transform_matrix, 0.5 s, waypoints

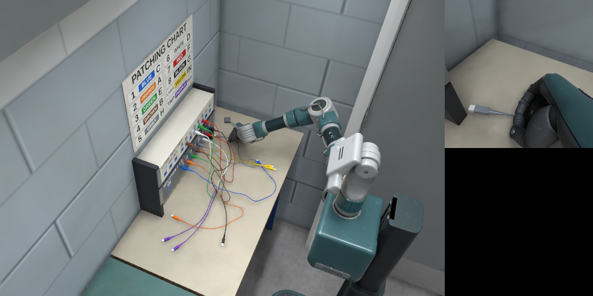R 597 -511 -4, 47 4 -88, 9 -100 0, 0, tips 18 38 106, 19 50 108, 6 45 65, -10 42 57, -22 41 52. Base. Camera 146 774 1345, 25 -65 -72, -92 -39 4
matrix: 0.877 0.086 0.473 0.597 0.074 -0.996 0.044 -0.511 0.475 -0.003 -0.880 -0.004; gripper: 0.000; thumb: 0.018 0.038 0.106; index: 0.019 0.050 0.108; middle: 0.006 0.045 0.065; ring: -0.010 0.042 0.057; little: -0.022 0.041 0.052
base: 0.000 0.000 0.000

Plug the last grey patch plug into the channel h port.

matrix: 0.876 -0.054 0.479 0.520 -0.048 -0.999 -0.024 -0.534 0.479 -0.002 -0.878 -0.005; thumb: 0.018 0.043 0.104; index: 0.020 0.046 0.105; little: -0.021 0.040 0.053
